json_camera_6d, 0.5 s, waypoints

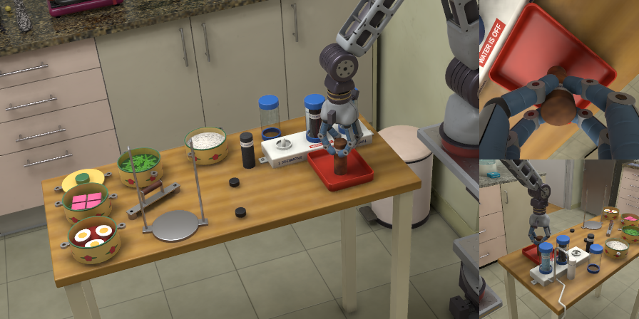R 265 -30 1911, 10 82 56, 82 25 -51, 3, tips 22 -7 142, 18 12 144, -18 10 144, -18 -13 145. Camera 2006, -10 -82 -56
{"arm": {"position": [0.265, -0.030, 1.911], "rotation": [0.559, -0.511, 0.653, 0.823, 0.249, -0.510], "gripper": 0.003, "thumb": [0.022, -0.007, 0.142], "index": [0.018, 0.012, 0.144], "middle": [-0.018, 0.010, 0.144], "ring": [-0.018, -0.013, 0.145]}}

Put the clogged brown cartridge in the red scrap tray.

{"arm": {"position": [0.265, -0.030, 1.911], "rotation": [0.559, -0.513, 0.652, 0.823, 0.249, -0.510], "gripper": 0.052, "thumb": [0.019, -0.033, 0.147], "index": [0.018, 0.034, 0.147], "middle": [-0.018, 0.033, 0.147], "ring": [-0.018, -0.033, 0.147]}}
